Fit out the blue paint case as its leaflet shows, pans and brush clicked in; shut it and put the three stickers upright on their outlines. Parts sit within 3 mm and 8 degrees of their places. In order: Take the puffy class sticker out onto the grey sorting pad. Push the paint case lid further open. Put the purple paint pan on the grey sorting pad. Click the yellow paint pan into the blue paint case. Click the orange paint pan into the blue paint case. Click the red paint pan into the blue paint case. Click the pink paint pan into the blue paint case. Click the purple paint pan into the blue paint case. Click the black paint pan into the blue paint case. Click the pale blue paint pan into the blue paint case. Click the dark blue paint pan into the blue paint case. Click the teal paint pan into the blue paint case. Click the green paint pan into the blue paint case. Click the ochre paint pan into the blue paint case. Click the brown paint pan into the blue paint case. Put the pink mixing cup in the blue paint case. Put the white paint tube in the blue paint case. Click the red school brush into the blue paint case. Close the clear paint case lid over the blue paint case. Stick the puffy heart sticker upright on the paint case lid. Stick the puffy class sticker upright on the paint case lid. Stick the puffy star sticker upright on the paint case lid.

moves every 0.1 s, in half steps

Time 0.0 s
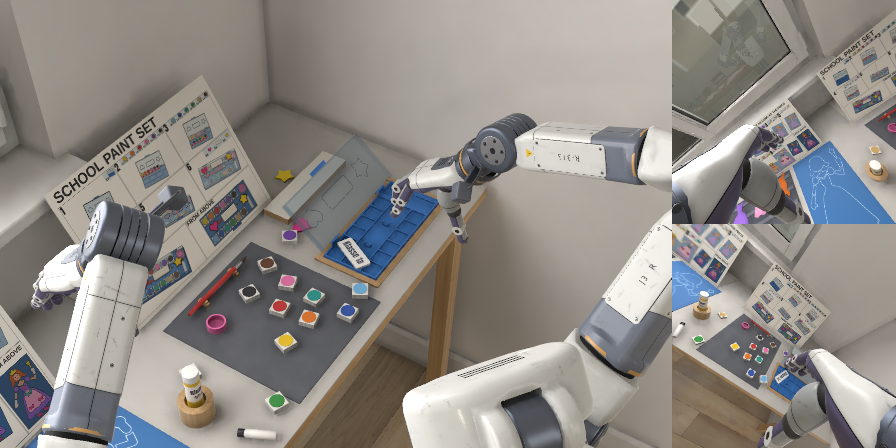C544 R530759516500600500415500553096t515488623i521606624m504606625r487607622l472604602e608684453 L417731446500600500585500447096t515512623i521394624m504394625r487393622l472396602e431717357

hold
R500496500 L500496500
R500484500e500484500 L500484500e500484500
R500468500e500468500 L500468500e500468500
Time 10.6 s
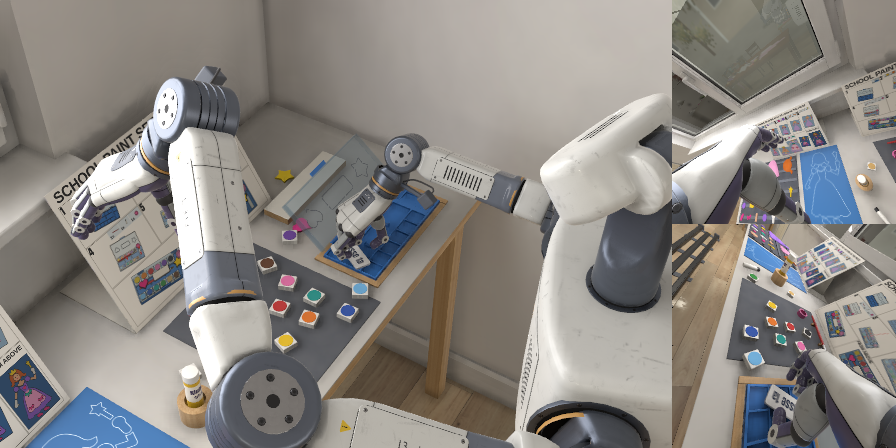C544 R504825562500600500413500451025t516519607i516575607m506543574r490540566l479539559e594778539 L433703456500600500598500480096t515512623i521394624m504394625r487393622l472396602e478689377

R500514500500498500500t501499499i500501500m500500501r500500501l500500501
hold
Rt500499500
hold
R500508500
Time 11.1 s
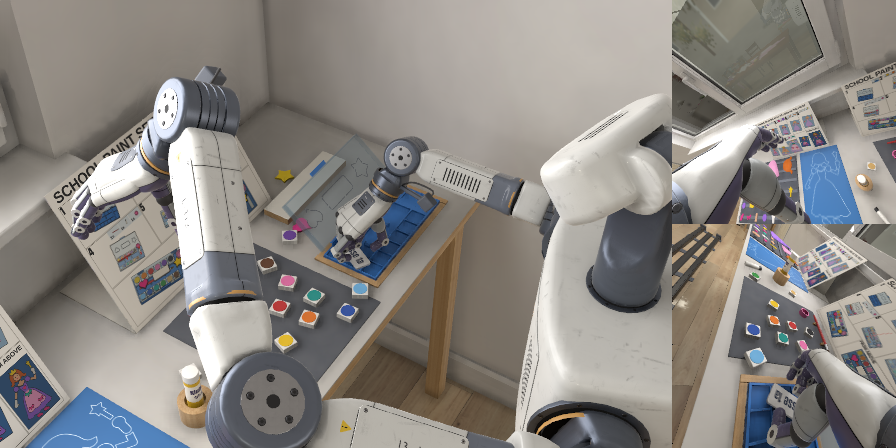C544 R504826563500600500413500451026t516518607i516575607m506544574r490540567l479539560e594779539 L433703456500600500598500480096t515512623i521394624m504394625r487393622l472396602e478689377

R500518498
R500524498
R500522498
R500518500
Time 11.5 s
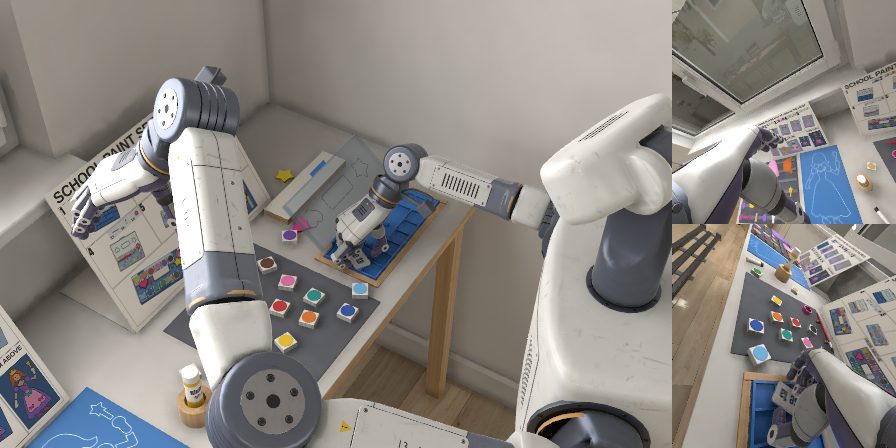C544 R503830562500600500413500451026t516518607i516575607m506544574r490540567l479539560e593780537 L433703456500600500598500480096t515512623i521394624m504394625r487393622l472396602e478689377

R498512500
R498506500
R500504500
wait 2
Rt501505500i500495500
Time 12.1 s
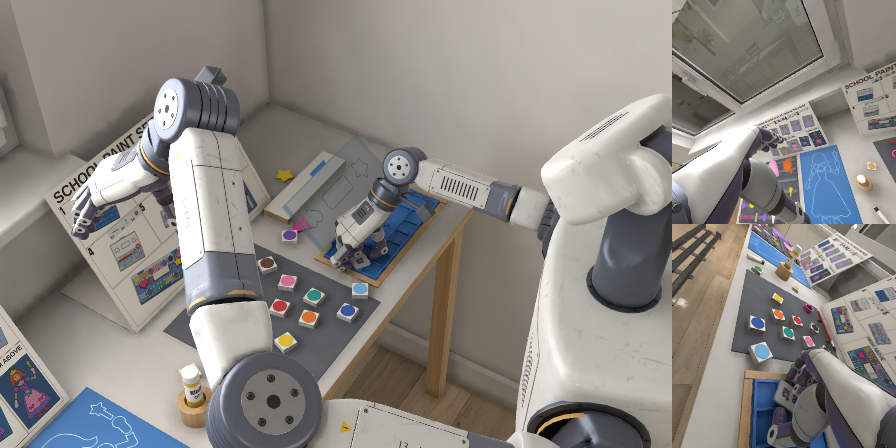C544 R503832562500600500413500451026t516518606i516575607m506544574r490540567l479539560e593780537 L433703456500600500598500480096t515512623i521394624m504394625r487393622l472396602e478689377

hold
Ri501495500
Ri500496501
Ri500496501
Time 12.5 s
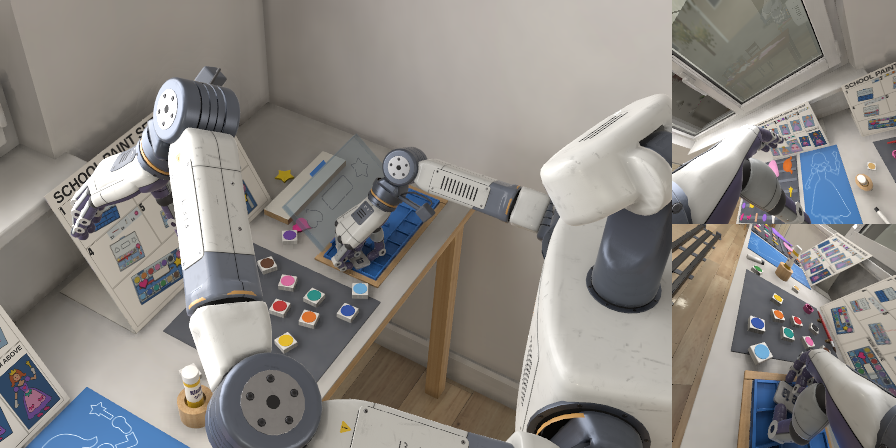C544 R503832562500600500413500451018t517523606i517570607m506544574r490540567l479539560e593780537 L433703456500600500598500480096t515512623i521394624m504394625r487393622l472396602e478689377

Rt500502500i500496501
Rt500503500i500495500
Rt501504500i501495500
Rt500502499i500497499r500500499l500500499
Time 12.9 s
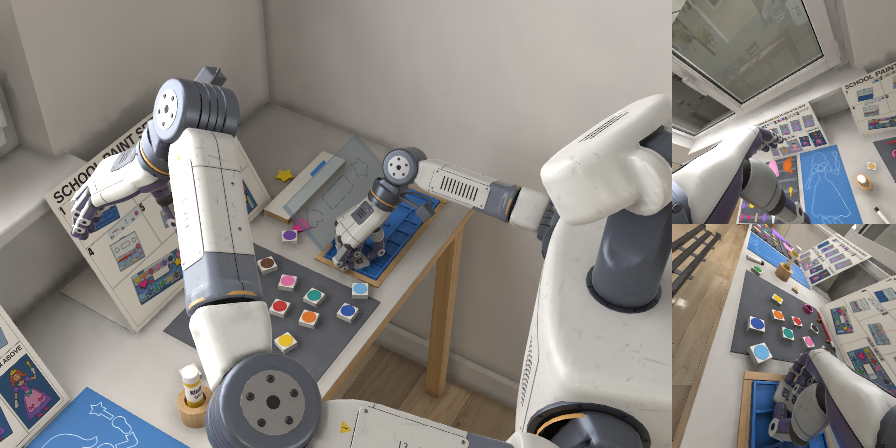C544 R503832562500600500413500451015t517525607i517567608m506543574r490540567l479539560e593780537 L433703456500600500598500480096t515512623i521394624m504394625r487393622l472396602e478689377

Rt500503499i500497499m500500498r500500498l500501498
Rt500504498i500496498m500500497r500500497
Ri501495499l501500498
Rt501505499m500500498r500501498l501500498
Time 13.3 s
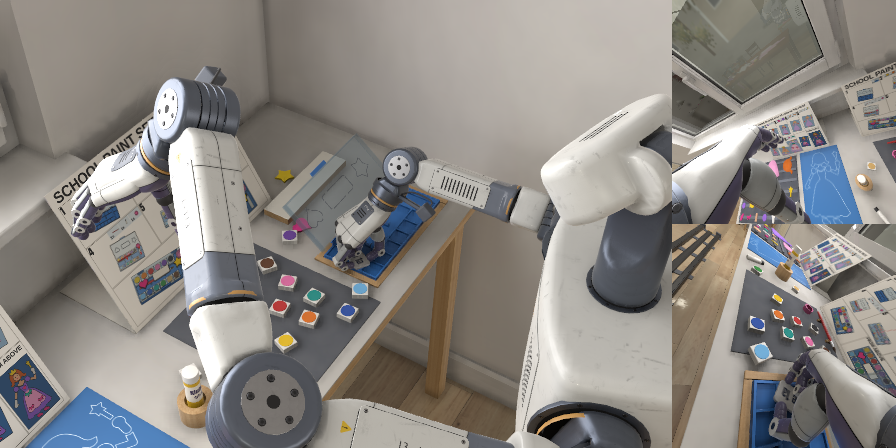C544 R503832562500600500413500451015t517525606i517567607m506544571r490540564l479539558e593780537 L433703456500600500598500480096t515512623i521394624m504394625r487393622l472396602e478689377

Rt500505498i501494498m500500498r500501498
hold
Rt500506498i501492498m500500498r500500498l500500498
R502502500t500507497i501492497m500500498
R502500500
